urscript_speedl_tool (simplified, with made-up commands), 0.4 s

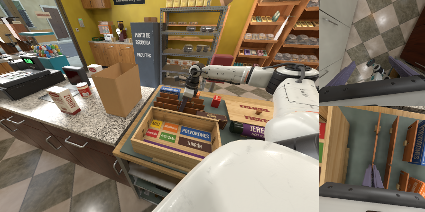R 140 434 524, -16 98 5, 31 0 95, 4. L -452 380 -272, 0 100 0, -18 0 98, 128. Base. Head -40 38. Camera 474, 0 62 79, 100 0 0

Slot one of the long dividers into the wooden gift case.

right: speedl(in_tool([0.026, -0.039, -0.180, 0.01, 0.00, 0.02]), a=5)
right: rq_move(255)
left: speedl(in_tool([0.000, 0.000, 0.000, 0.00, 0.00, 0.00]), a=5)
left: rq_move(0)
set_base([0.000, 0.000, 0.000])
set_head([0.00, 0.00])
